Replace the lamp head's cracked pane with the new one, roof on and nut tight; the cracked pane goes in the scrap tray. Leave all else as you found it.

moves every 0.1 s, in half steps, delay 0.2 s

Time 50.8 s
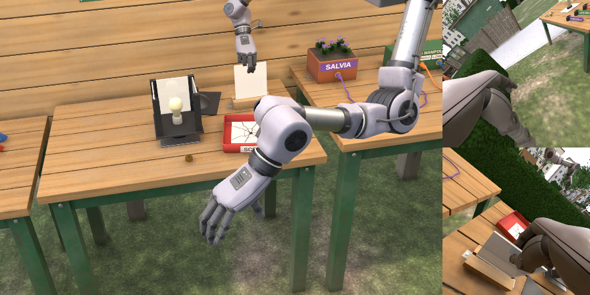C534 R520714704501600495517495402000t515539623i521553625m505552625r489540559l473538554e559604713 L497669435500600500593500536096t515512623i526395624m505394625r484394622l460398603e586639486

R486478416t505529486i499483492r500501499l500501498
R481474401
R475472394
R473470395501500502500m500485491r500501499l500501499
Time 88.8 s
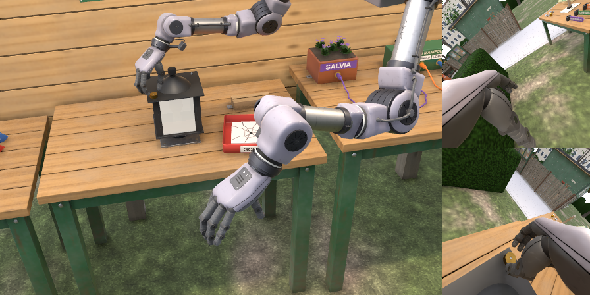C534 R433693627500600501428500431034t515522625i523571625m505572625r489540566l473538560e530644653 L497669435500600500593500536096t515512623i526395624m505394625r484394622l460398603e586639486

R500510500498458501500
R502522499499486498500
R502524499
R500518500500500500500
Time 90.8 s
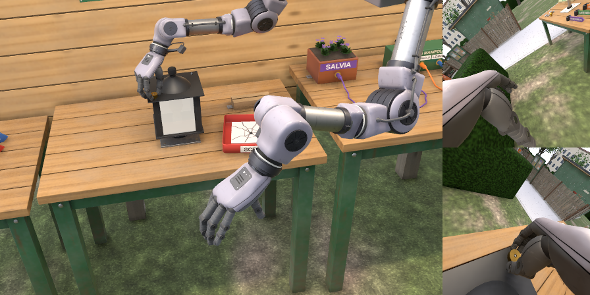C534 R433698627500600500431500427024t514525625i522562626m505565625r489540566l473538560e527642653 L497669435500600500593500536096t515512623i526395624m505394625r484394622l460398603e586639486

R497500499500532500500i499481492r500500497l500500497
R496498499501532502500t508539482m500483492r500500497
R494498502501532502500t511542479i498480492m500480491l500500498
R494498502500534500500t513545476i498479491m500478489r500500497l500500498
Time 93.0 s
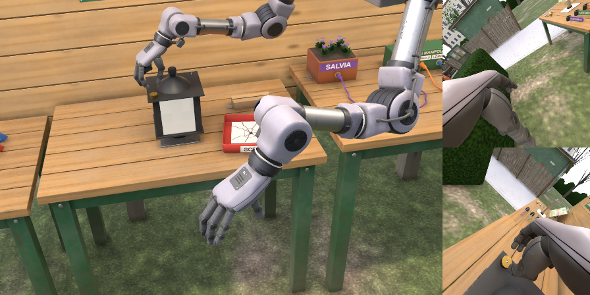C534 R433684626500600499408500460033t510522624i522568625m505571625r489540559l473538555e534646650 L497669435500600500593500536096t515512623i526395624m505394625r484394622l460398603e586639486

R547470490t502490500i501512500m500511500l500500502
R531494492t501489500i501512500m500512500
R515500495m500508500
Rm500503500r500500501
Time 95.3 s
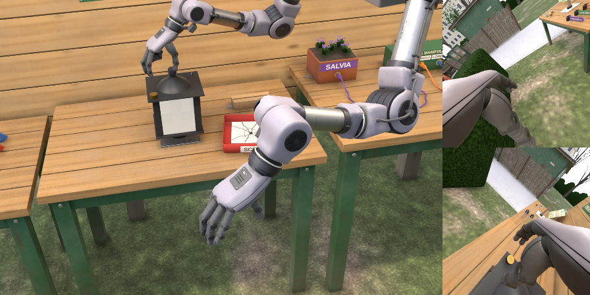C534 R444674624500600499408500460070t515504624i524589625m505590625r489540566l473537559e541648653 L497669435500600500593500536096t515512623i526395624m505394625r484394622l460398603e586639486

done
